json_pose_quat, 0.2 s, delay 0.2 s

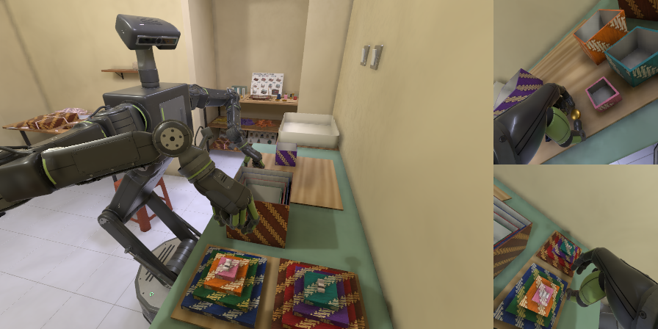R 453 -382 238, -1 0 -100, 100 0 -1, 38, tips 15 20 124, 24 74 126, 6 73 125, -10 40 66, -22 39 60. L 357 246 5, 1 0 -100, -100 0 -1, 16, tips 17 -25 106, 17 -68 108, 6 -44 74, -10 -40 66, -21 -39 60. Base. Camera 574 -729 581, -22 85 -47, 97 25 0
{"right": {"position": [0.453, -0.382, 0.238], "rotation": [0.003, -0.707, -0.707, 0.001], "gripper": 0.038, "thumb": [0.015, 0.020, 0.124], "index": [0.024, 0.074, 0.126], "middle": [0.006, 0.073, 0.125], "ring": [-0.010, 0.040, 0.066], "little": [-0.022, 0.039, 0.060]}, "left": {"position": [0.357, 0.246, 0.005], "rotation": [0.003, -0.708, 0.706, -0.003], "gripper": 0.016, "thumb": [0.017, -0.025, 0.106], "index": [0.017, -0.068, 0.108], "middle": [0.006, -0.044, 0.074], "ring": [-0.010, -0.040, 0.066], "little": [-0.021, -0.039, 0.060]}, "base": [0.000, 0.000, 0.000]}

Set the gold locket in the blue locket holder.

{"right": {"thumb": [0.015, 0.021, 0.124], "index": [0.024, 0.074, 0.125], "ring": [-0.010, 0.041, 0.066], "little": [-0.021, 0.039, 0.060]}, "left": {"gripper": 0.008, "thumb": [0.018, -0.029, 0.106], "index": [0.018, -0.060, 0.108], "ring": [-0.010, -0.040, 0.067]}}
